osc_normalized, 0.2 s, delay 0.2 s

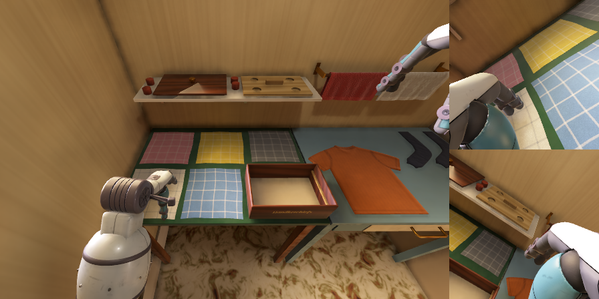R 478 -360 514, 0 0 -100, 100 0 0, 119, tips 21 -14 152, 30 130 154, 6 130 155. L 513 211 90, 0 0 -100, -100 0 0, 119, tips 21 14 152, 30 -130 154, 6 -130 154. Base. Head 0 46. Camera 183 -1 683, 70 0 -71, 0 -100 0

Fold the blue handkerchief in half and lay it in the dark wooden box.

[0.000, 0.000, 0.000, 0.000, 0.000, 0.000, -1.00, 0.000, 0.000, 0.000, 0.000, 0.000, 0.000, 0.000, 0.000, 0.000, 0.000, 0.000, 0.000, 0.000, 0.000, 0.000, -1.00, 0.000, 0.000, 0.000, 0.000, 0.000, 0.000, 0.000, 0.000, 0.000, 0.008, 0.002, 0.001, 0.000, 0.000]
